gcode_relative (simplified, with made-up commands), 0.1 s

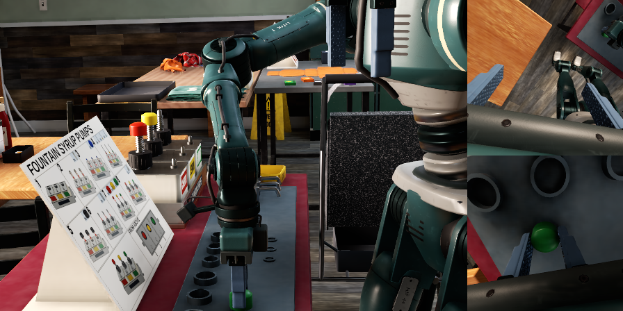R 403 84 20, 0 0 -100, -34 -94 0, 35. L 321 340 409, 0 0 -100, 0 -100 0, 110. Base. Camera 679 1116 499, -25 -94 -23, -96 26 -3

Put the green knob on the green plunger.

T1 G91 G1 X0.0 Y-1.0 Z4.4 A0.0 B0.0 C0.0 S25.5
